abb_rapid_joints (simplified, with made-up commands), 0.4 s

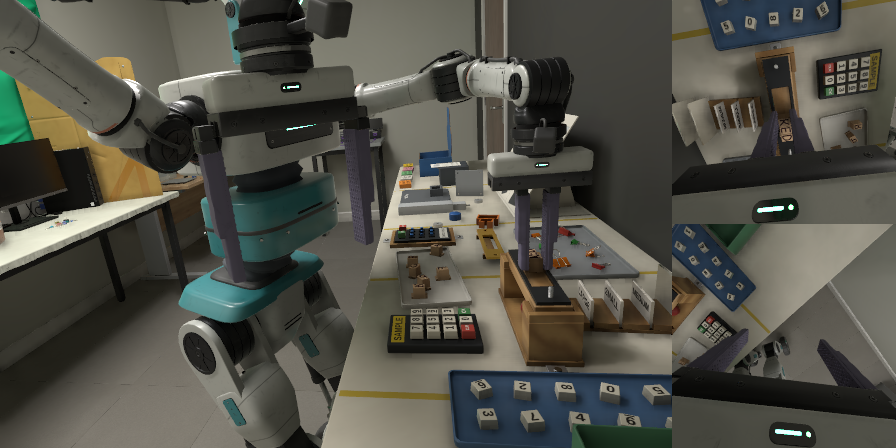R joints -19 126 29 112 -57 82 -117, 385 -331 240, 0 -1 -100, -48 -88 1, 128. L joints 97 5 -100 61 101 -85 -13, 546 15 108, 0 1 -100, -93 -37 0, 21. Torso joints 331. Base. Camera 639 -630 378, -55 78 -29, 83 54 -12
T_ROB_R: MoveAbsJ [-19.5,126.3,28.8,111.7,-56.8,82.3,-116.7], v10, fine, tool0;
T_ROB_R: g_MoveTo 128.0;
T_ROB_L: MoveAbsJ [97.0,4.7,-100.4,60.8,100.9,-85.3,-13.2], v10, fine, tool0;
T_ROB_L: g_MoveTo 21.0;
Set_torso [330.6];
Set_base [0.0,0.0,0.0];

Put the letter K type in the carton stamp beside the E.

T_ROB_L: MoveAbsJ [96.7,5.4,-100.5,61.7,100.6,-84.9,-12.9], v20, fine, tool0;
T_ROB_L: g_MoveTo 32.0;
Set_base [-0.2,0.0,0.0];
